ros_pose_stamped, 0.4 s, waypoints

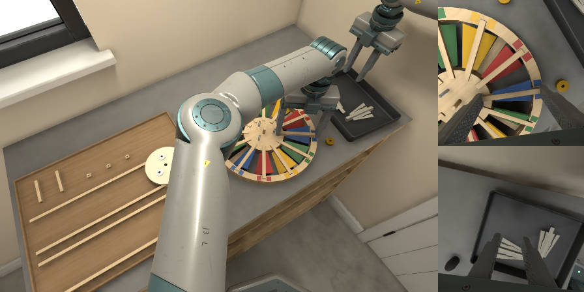R 718 -442 961, 0 0 -100, -95 -30 0, 40. L 596 -203 904, -9 4 -99, -37 -93 0, 106. Base. Camera 248 128 1549, 49 -12 -86, -28 -96 -3
right_pose: {position: {x: 0.7183, y: -0.4421, z: 0.9606}, orientation: {x: -0.808, y: 0.590, z: 0.001, w: 0.002}}
right_gripper: {position: 0.0400}
left_pose: {position: {x: 0.5956, y: -0.2033, z: 0.9036}, orientation: {x: -0.981, y: 0.187, z: 0.050, w: 0.011}}
left_gripper: {position: 0.1058}
base: {forward: 0.0000, left: 0.0000, turn_left: 0.000}

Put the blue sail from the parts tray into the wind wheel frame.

right_pose: {position: {x: 0.7185, y: -0.4420, z: 0.9605}, orientation: {x: -0.808, y: 0.589, z: 0.001, w: 0.002}}
left_pose: {position: {x: 0.5947, y: -0.2018, z: 0.8995}, orientation: {x: -0.982, y: 0.188, z: 0.004, w: 0.002}}
left_gripper: {position: 0.0960}
base: {forward: 0.0000, left: -0.0001, turn_left: 0.000}
